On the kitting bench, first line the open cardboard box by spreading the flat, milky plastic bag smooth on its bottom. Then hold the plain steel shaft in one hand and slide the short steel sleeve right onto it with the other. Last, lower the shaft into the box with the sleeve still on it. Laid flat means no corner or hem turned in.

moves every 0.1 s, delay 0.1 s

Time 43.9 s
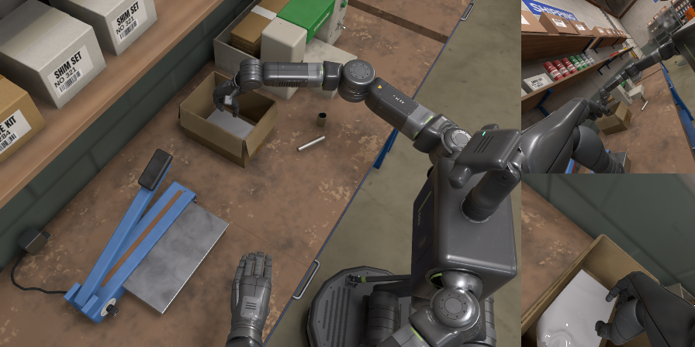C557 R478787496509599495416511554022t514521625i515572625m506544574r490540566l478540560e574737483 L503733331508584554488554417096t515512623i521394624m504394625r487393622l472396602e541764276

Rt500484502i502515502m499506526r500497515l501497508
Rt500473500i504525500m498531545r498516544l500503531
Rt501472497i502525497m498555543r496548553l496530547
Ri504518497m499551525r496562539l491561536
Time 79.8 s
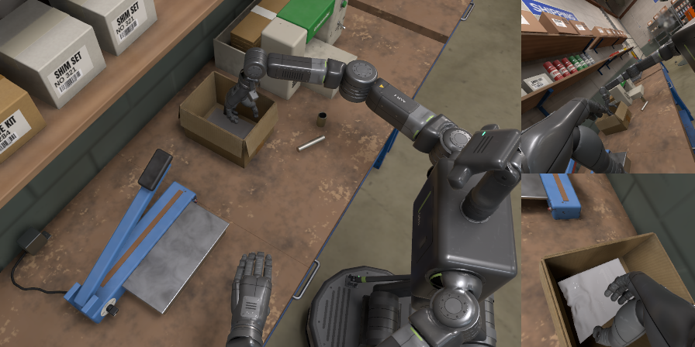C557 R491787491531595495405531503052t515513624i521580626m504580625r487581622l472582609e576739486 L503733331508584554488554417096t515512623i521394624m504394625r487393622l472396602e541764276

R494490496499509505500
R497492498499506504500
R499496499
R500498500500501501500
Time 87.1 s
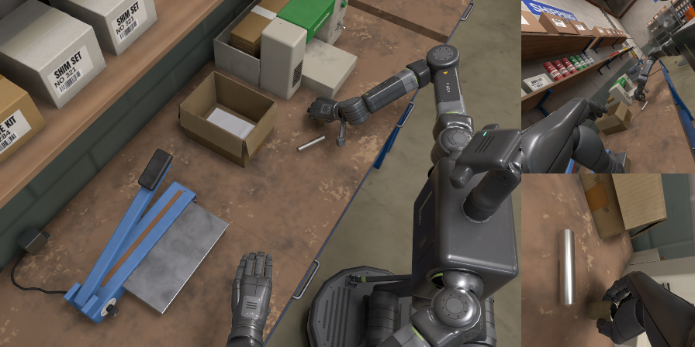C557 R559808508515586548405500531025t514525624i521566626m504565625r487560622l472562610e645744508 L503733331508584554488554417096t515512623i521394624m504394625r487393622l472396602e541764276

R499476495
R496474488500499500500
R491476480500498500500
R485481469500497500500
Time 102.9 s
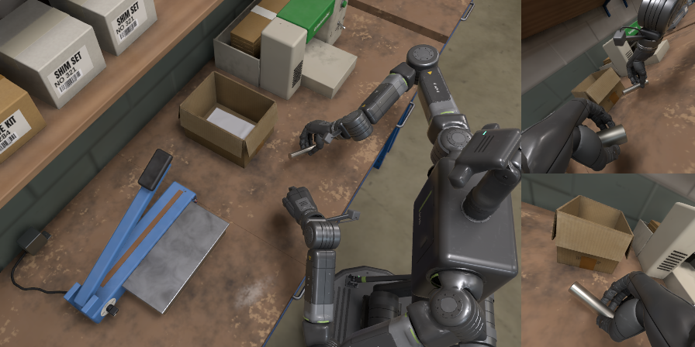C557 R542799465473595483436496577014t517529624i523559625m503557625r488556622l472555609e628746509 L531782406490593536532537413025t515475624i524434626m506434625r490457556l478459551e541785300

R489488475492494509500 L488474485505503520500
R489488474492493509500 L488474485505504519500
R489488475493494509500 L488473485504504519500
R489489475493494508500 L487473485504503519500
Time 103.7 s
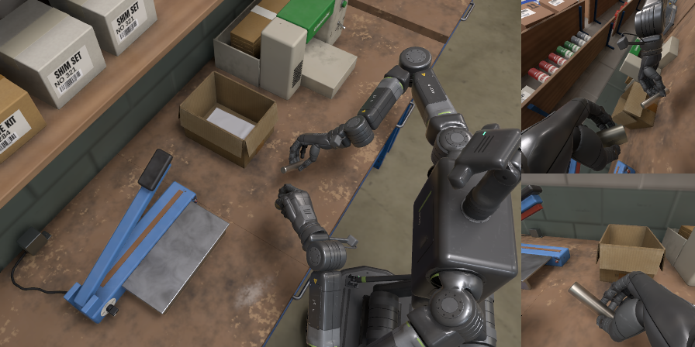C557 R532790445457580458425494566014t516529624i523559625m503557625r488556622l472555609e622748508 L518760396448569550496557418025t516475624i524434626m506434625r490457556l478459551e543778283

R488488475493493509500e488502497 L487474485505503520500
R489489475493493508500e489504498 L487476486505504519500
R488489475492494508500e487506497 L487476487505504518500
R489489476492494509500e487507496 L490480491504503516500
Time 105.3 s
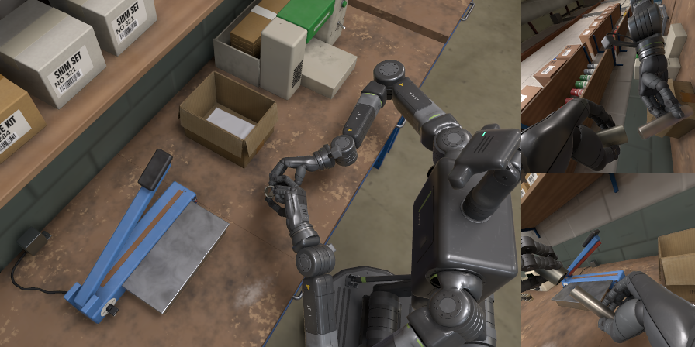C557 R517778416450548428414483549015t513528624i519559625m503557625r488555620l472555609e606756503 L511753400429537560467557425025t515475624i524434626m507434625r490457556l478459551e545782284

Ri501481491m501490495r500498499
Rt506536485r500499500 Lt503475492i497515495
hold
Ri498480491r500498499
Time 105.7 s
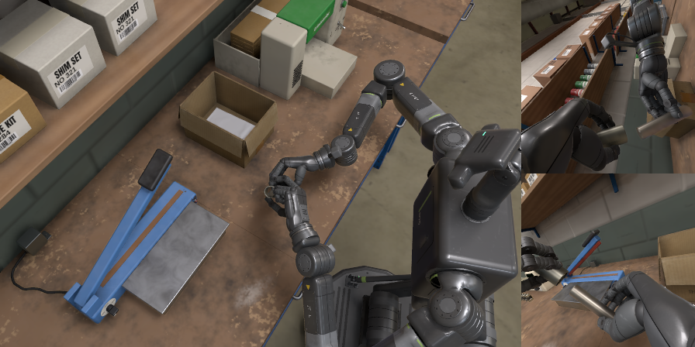C557 R517779416450548428414483549015t513528624i522558625m504557625r488556621l472555609e606756503 L511753400429537560467557425025t515475624i523434626m507434625r490457556l478459551e545782284

L503498499
R502498499t507537484i497479491r500497499
hold
hold
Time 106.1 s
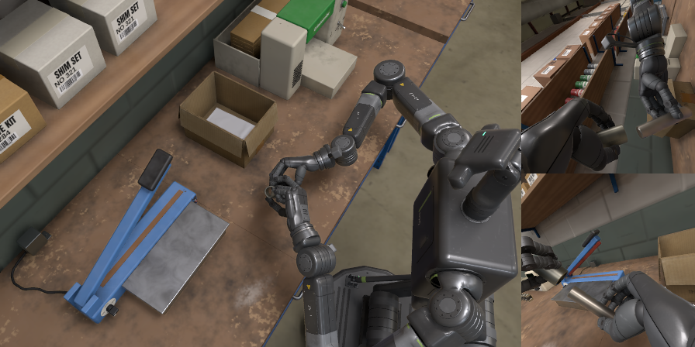C557 R517778416450548428414483549014t513528624i524557625m504557625r488557621l472555609e606756503 L512752400429537560467557425025t515475624i523434626m507434625r490457556l478459551e545782284

hold
Rt508536485i495480490r500496498 L502501499500501499500
L502504499501501499500
L502508498502501499500
Rt507536485i490481490m501491496 L503510498502500498500
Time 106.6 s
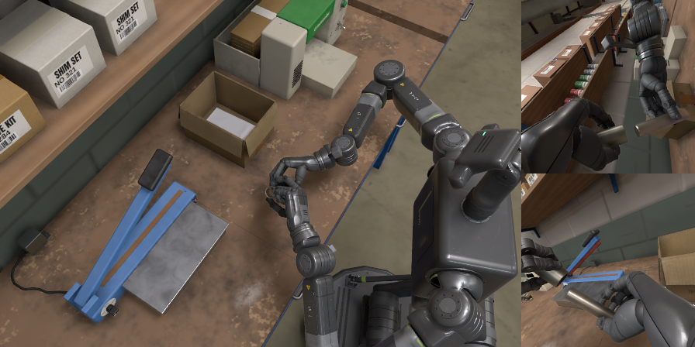C557 R517778416450548428414483549014t515526625i529554624m504557625r487558621l472555609e606756503 L512754400430537561466558426025t515475624i523434626m507434625r490457556l478459551e546783283

L503509498502500498500
L502506499
Rt508538484i494481491 L501503499
Rt508539483r501497499
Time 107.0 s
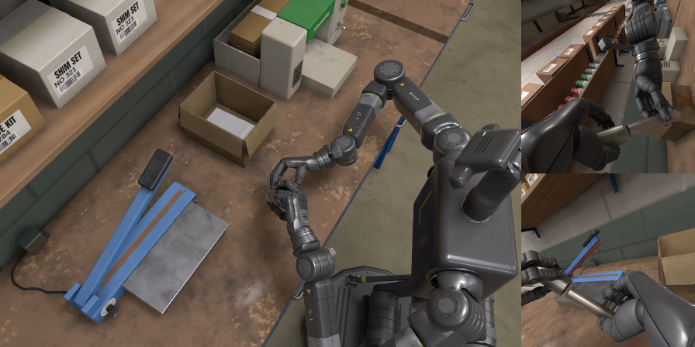C557 R517778416450548428414483549015t515527625i524556624m504556625r487556621l472555609e606756503 L512758400431537562468561427025t515475624i523434626m507434625r490457556l478459551e548786282

hold
hold
Rt508537484i494480490m501490495 L502499499501500500500
L503500500
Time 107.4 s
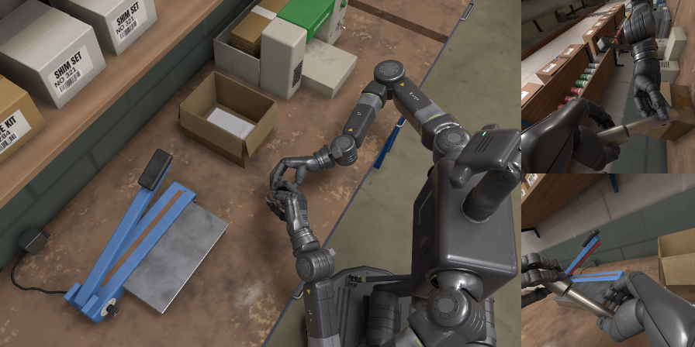C557 R517778416450548428414483549014t515527625i526556625m504557625r488557621l472555609e606756503 L512758400431537562468561427025t515475624i523434626m507434625r490457556l478459551e549786282

L504502501501500501500
Rt508538484i497480491m500491496 L504503502
L503504503
L503504503
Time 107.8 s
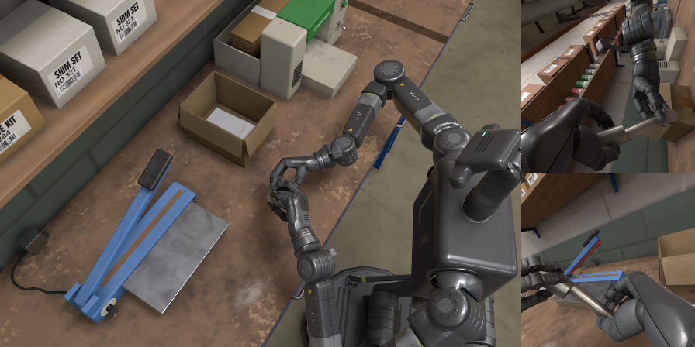C557 R517779416450548428414483549014t516528625i521558625m504556625r488554620l472555609e606756503 L513759400431536562467561428025t515475624i523434626m507434625r490457556l478459551e550788283

L503504503
L502503502
Rt505536484m501491495
Rt504535485i499479491 Lt506475492m499510496
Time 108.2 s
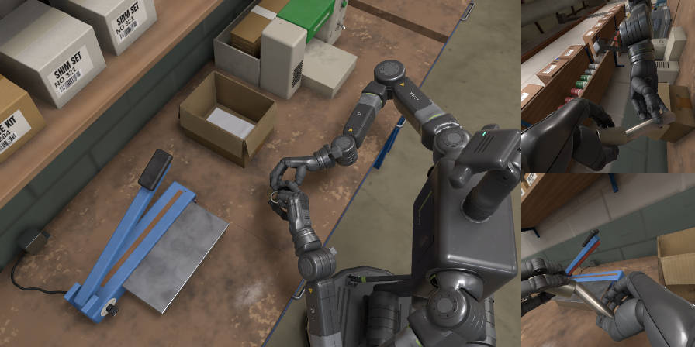C557 R517779416449548428415484549014t518529625i521559626m504556625r488554620l472555609e606756503 L514760401430536562467561428025t513474624i523434626m507435625r490457556l478459551e550790284

hold
Rt503534485i498479490m500492496
Ri497477489
Ri498478490 L501498499
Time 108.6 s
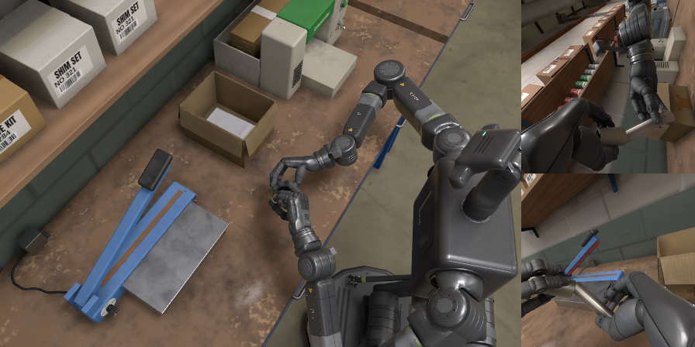C557 R517779416449548428415484549014t517529625i519559625m505556625r488554620l472555609e606756503 L514761401430536562467561428025t514474624i523434626m507435624r490457556l478459551e550790284

R501498499500500501500t504536484i503482493m500491496 L500495496
R501498499 L499491494
L499489492
Rt503535484i502479491m501490495 L499489493m499508497
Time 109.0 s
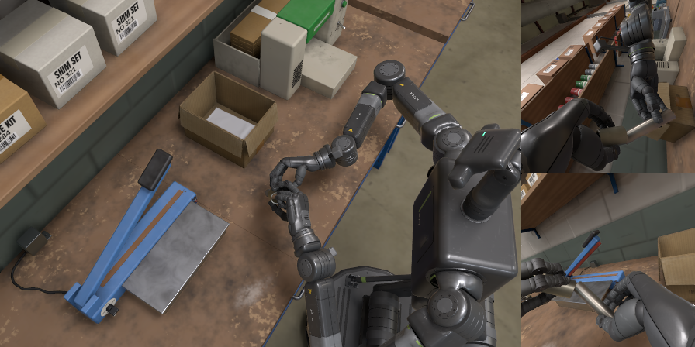C557 R517779416449548428415483549014t517530624i518560626m504557625r488554620l472555609e606756503 L513759400431536562467561428025t516475624i523434626m507436624r490457556l478459551e549787283

L499492494
hold
Rt502535485
hold
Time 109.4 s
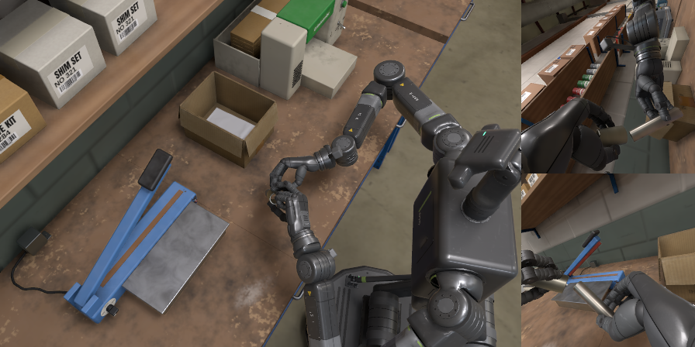C557 R517779416449548428415483549014t517530624i517560625m504557625r488554620l472555609e606756503 L513756399431536562467561428025t516475624i523434626m506436624r490457556l478459551e549786281

hold
Rt501535485 L500498499500501498500
L498498500499502497500
L495498500498505494500
L493499501497507492500
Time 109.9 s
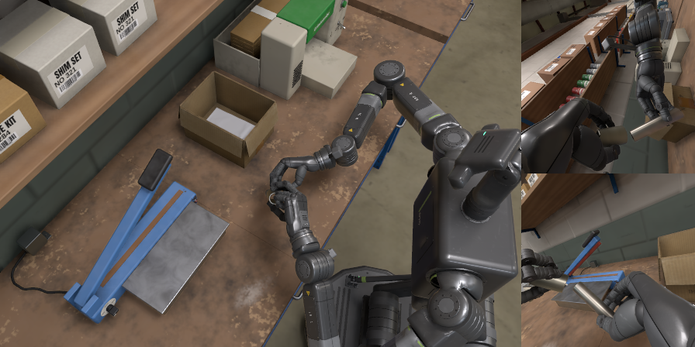C557 R517778416449548428415483549014t516530624i517560625m504557625r488554620l472555609e606756503 L512756399433539563468561428025t516475624i523434626m506436624r490457556l478459551e547781280

L491498501497508491500
Rt501535485 L491498501497508490500
L490498500497508490500
L490498500497507489500e491470499
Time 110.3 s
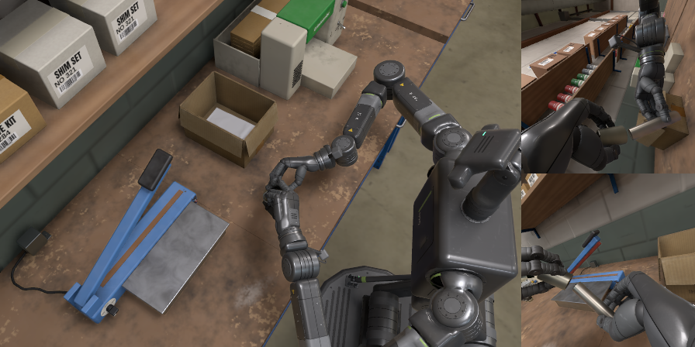C557 R517779416449548428415483549014t516530624i517560625m504557625r488554620l472555609e606756503 L508757400447550568468562429025t516475624i523434626m506436624r490457556l478459551e541763276

L491498501497507489500e494495507
Rt500534485 L495499502497509489500e495509513
L497500502497509490500e495510514
L498500502497508491500
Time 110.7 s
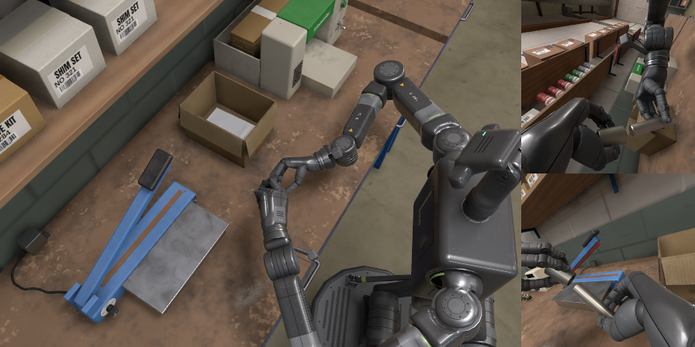C557 R517778416449548428415483549014t515530624i517560625m504557625r488555620l472555609e606756503 L505757401463560571469564429025t516475624i523434626m506436624r490457556l478459551e539763280

L499501502497507491500
L500500502498507492500
L500500501498505494500t502474492
L500500501498503496500
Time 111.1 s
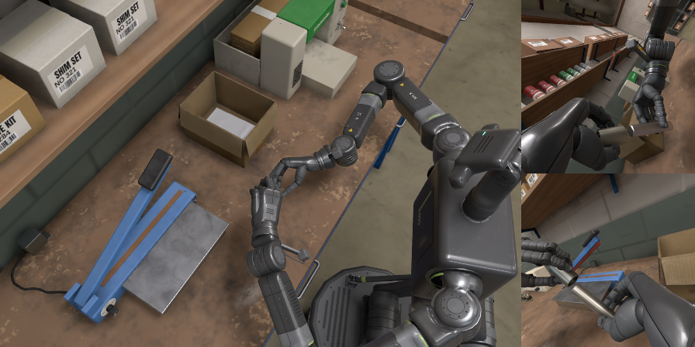C557 R517779416449548428415483549014t514530624i517560625m504558625r488555620l472555609e606756503 L505758402478567571470565430025t516475624i523434626m506436624r490457556l478459551e537765285

L500498500499502498500
L501498499500501499500
Ri503478490r500497499 L501499499
hold
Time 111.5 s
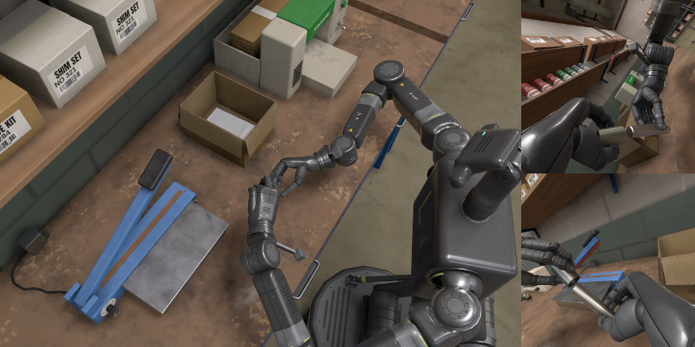C557 R517779416449548428415483549014t514530624i517560625m504558625r488555620l472555609e606756503 L505758402481568571470565430025t514474624i523434626m506435625r490457556l478459551e537765286

hold
hold
L502498499500499501500
L503498498
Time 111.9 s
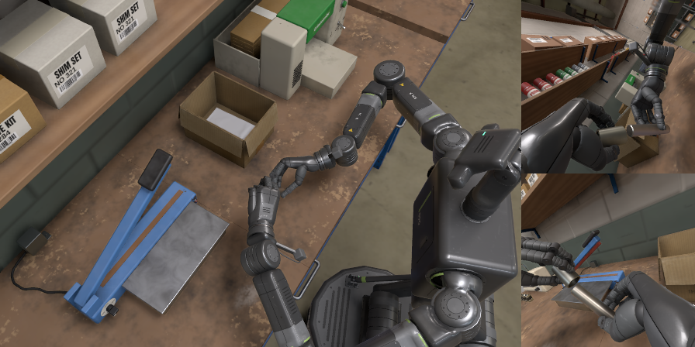C557 R517779416449548428415483549014t513529624i517559625m504557625r488555620l472555609e606756503 L505759402481568571470565430025t514474624i523434626m506435625r490457556l478459551e537765286

L504498498501498502500
L505499498502498503500
L506499498502497504500
Rr500496498 L505498497501497504500
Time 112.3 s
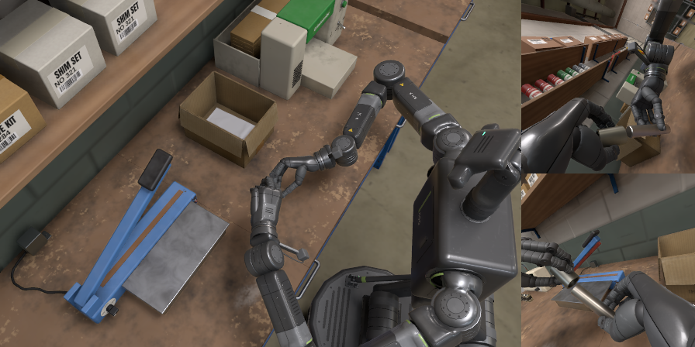C557 R517779416449548428415483549014t513529624i517559625m504557625r488555620l472555609e606756503 L506759402477566571470565430025t514474624i523434626m506435625r490457556l478459551e538765284

L505498497501497503500
L505499498501498503500
L505499498501498502500
L504499499501499502500
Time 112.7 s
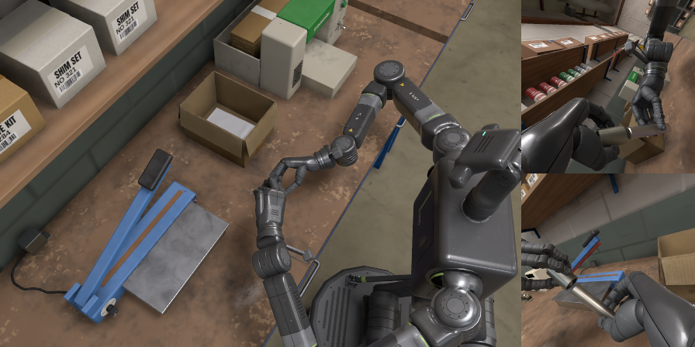C557 R517779416449548428415483549014t513529624i517559625m504557625r487555620l472555609e606756503 L507758401471564571470564430025t514474624i523434626m506435625r490457556l478459551e539765281

hold
hold
L501498499
hold
hold
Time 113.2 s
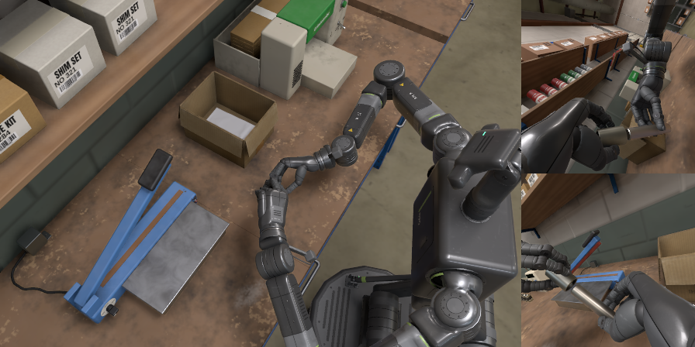C557 R517779416449548428415483549014t513529624i517559625m504557625r487555620l472555609e606756503 L508758401470563571470565430025t514474624i523434626m506435625r490457556l478459551e539765281

L502500499501499500500
L502501499
Rt501534486m500490496 L503502499502499500500t505474492i499515496m499508498
L502501499
L502500499
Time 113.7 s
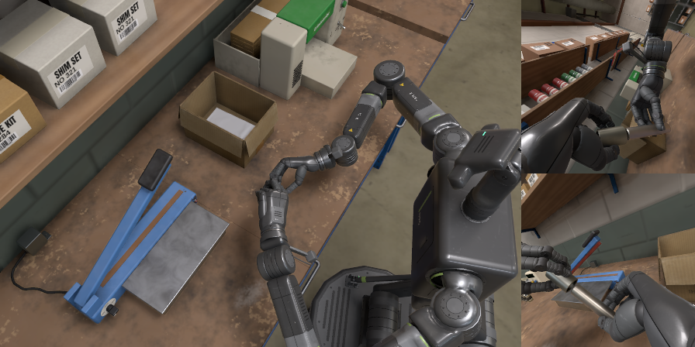C557 R517779416449548428415483549014t513529624i517559625m504557625r487555620l472555609e606756503 L508759401470562572471566431024t515474624i524434626m506435625r490457556l478459551e540766280

hold
hold
L502499499t502476491i498517494m500509496
L502500499
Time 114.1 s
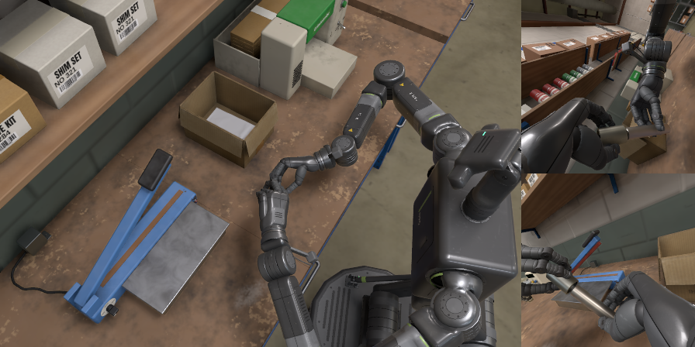C557 R517779416449548428415483549014t513529624i517559625m503557625r487555620l472555609e606756503 L508759401469562572471566431024t516473624i524433626m505435626r490457556l478459551e540766280

L503501499
L503502501
L503503502t504475492i497515495m500508497
L503503502
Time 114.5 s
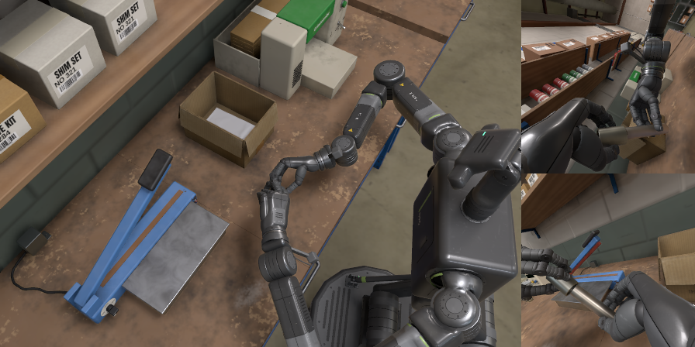C557 R517779416449548428415483549014t512529624i517559625m503557625r487555620l472555609e606756503 L509760401469562572471566431024t514474624i525434626m506435625r490457556l478459551e540767280

L503503501
L503502501500500500500
L502501500
hold
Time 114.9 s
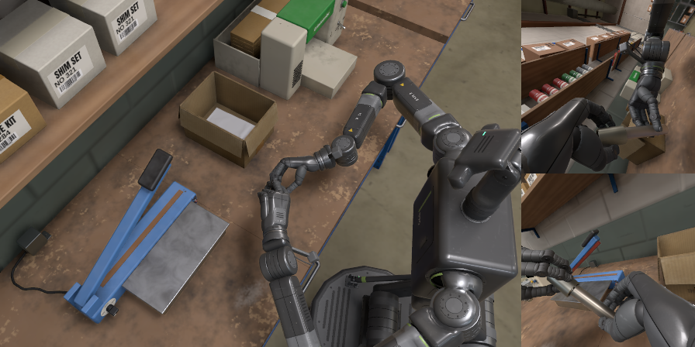C557 R517779416449548428415483549014t512529624i517559625m503557625r487555620l472555609e606757503 L509761402469561573471566431024t514474624i524434626m506435625r490457556l478459551e540767280

L501500500
L500498499
L500496498
L500496498
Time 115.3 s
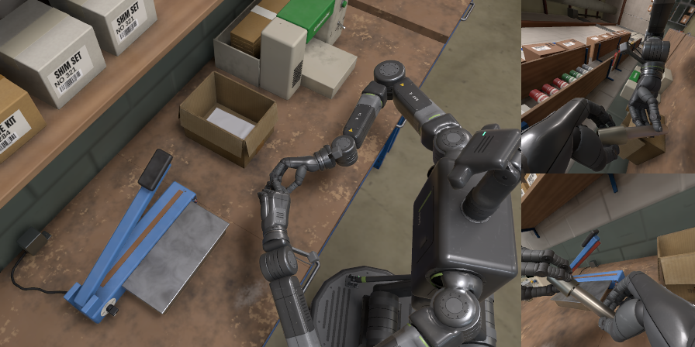C557 R517779416449548428415483549014t512529624i517559625m503557625r487555620l472555609e606756503 L509761401469562572471566431024t515474624i524434626m506435625r490457556l478459551e540767280

L500496498
Rt504535486m501491496r501495498 Le499496499
hold
hold
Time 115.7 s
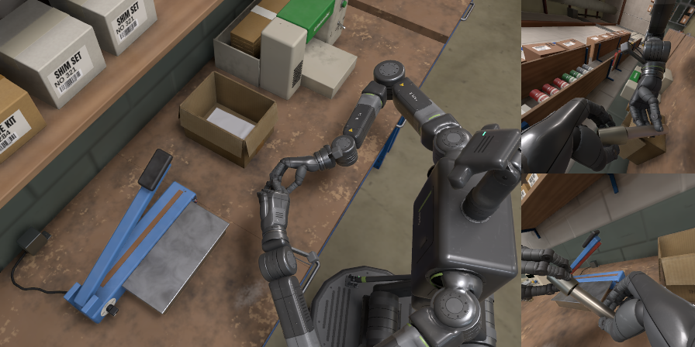C557 R517778416449548428415483549014t512529624i517559625m503557625r487555620l472555609e606757503 L509760401469562572471566431024t515474624i525434626m506435625r490457556l478459551e540766280

hold
hold
L502498500
L503499500
L503500501
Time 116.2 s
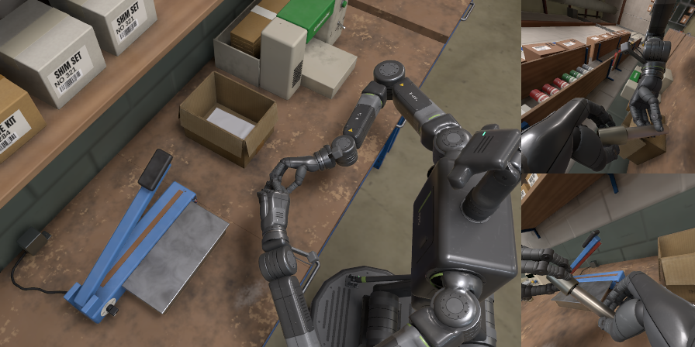C557 R517778416449548428415483549014t512529624i517559625m503557625r487555620l472555609e606756503 L509760401469562572471566431024t515474624i525434626m506435625r490457556l478459551e540766280

L503502501t505475492
L503502502
L502501501
hold
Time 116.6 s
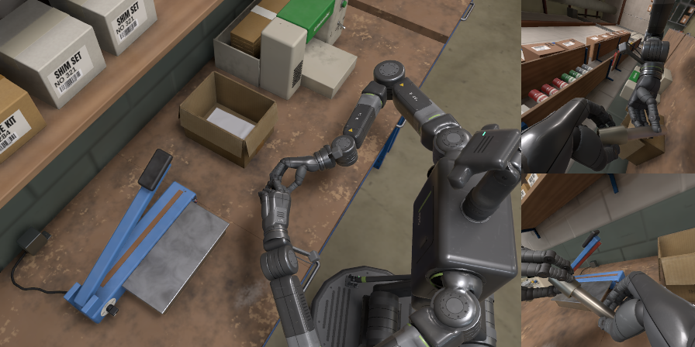C557 R517779416449548428415483549014t512529624i517558625m503557625r487555620l472555609e606757503 L510761402469562572471566431024t516474624i525434626m506435625r490457556l478459551e540766280

L501499499
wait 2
L502500500
L503502501501499501500
L504504503502498501500
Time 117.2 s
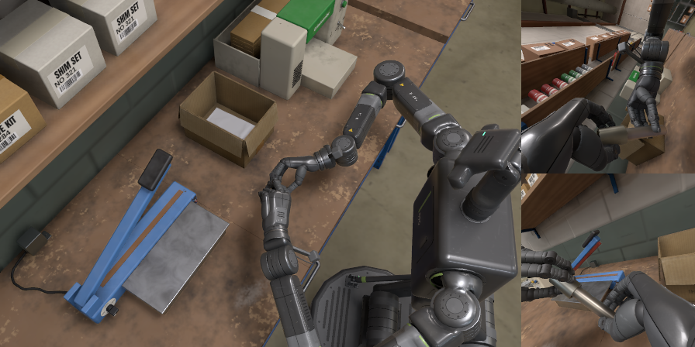C557 R517779416449548428415483549014t512529624i517558625m503557625r487555620l472555609e606757503 L510762402469561573471566431024t516474624i525434626m506435625r490457556l478459551e540766280

Rt505535485m501492496r501495497 L504506504502498501500
L505507504
L506508505501500501500
L507509506
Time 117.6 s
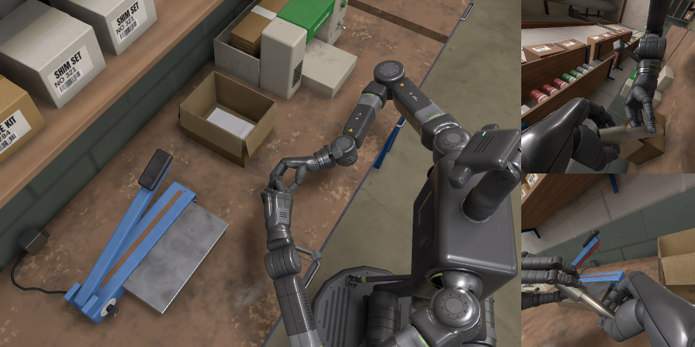C557 R517779416449548428415483549014t513529624i517558625m503557625r488555619l472555609e606757503 L511765404467560573471567432024t516474624i525434626m506435625r490457556l478459551e540768280

L506509507
L506509507
L505508507
L505507505
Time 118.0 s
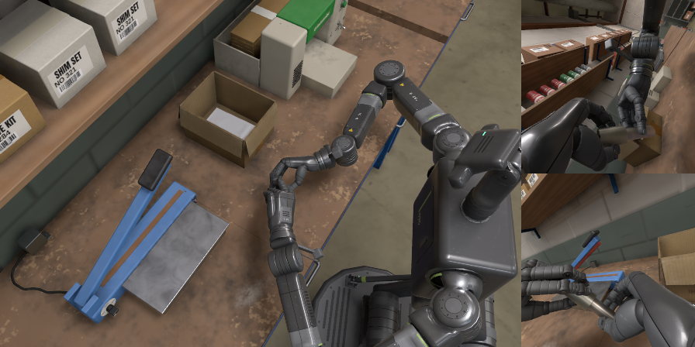C557 R517778416449548428415483549014t513529624i517558625m503557625r488555619l472555609e606757503 L513769408467559573471568432024t516474624i525434626m506435625r490457556l478459551e540770282

L504505503e498497501
L503502501e499496500
Le499497501
hold
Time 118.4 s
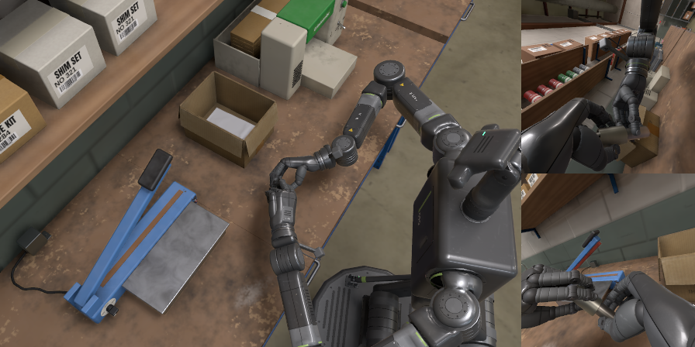C557 R517778416449548428415483549014t513529624i517558625m503557625r488555619l472555609e606756503 L514771409467559573471568432024t516474624i525434626m506435625r490457556l478459551e539769283

Lt503475492i497516494
Lt502481495i497512497m500506498
Lt501493499i499504499m500502499
Lt500501500i501500500m500499500
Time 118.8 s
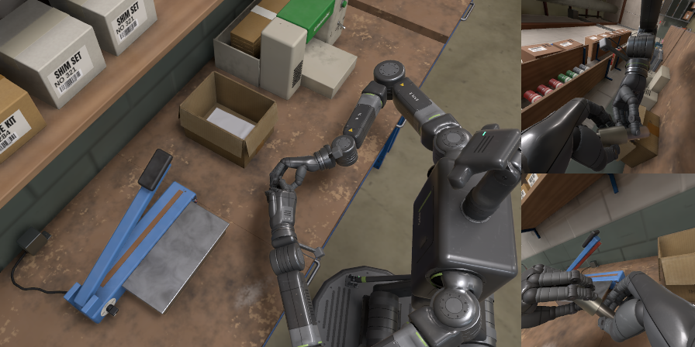C557 R517779416449548428415483549014t513529624i517558625m503557625r488555619l472555609e606756503 L514771409467559573471568432025t515475624i524434626m506435625r490457556l478459551e539769283

Li501499500
Rr500497498 Lt500501500i500498500m500498500
Lt501501500i500497500m500497500
Lt500505500i500493500m500493500r500501501l500501501
